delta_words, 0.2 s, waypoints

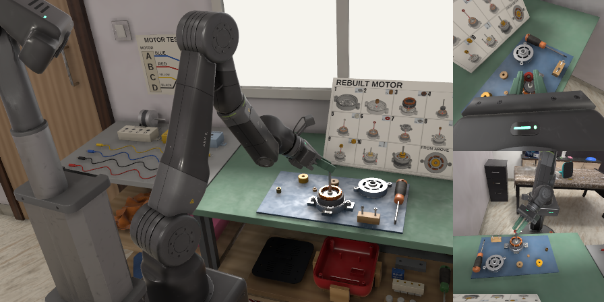R 210 668 1143, 74 65 17, 22 0 -97, 21. Base. Camera 813, -6 45 89, 99 13 0

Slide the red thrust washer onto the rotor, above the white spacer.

R down 11 close 6 B500500500
